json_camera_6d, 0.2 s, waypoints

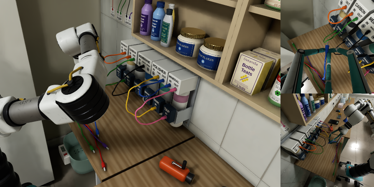R -213 -94 1072, 15 33 93, 88 39 -28, 7, tips 0 -14 197, 8 6 197, 1 7 194. Base. Camera 780, 8 -84 -54
{"arm": {"position": [-0.213, -0.094, 1.072], "rotation": [0.457, -0.858, 0.234, 0.876, 0.390, -0.282], "gripper": 0.007, "thumb": [0.000, -0.014, 0.197], "index": [0.008, 0.006, 0.197], "middle": [0.001, 0.007, 0.194]}, "base": [0.000, 0.000, 0.000]}

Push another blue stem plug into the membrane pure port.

{"arm": {"position": [-0.130, -0.101, 1.020], "rotation": [0.662, -0.744, 0.089, 0.664, 0.528, -0.530], "gripper": 0.038, "thumb": [0.000, 0.015, 0.185], "index": [-0.025, -0.014, 0.179], "middle": [0.024, -0.014, 0.179]}, "base": [0.000, 0.000, 0.000]}
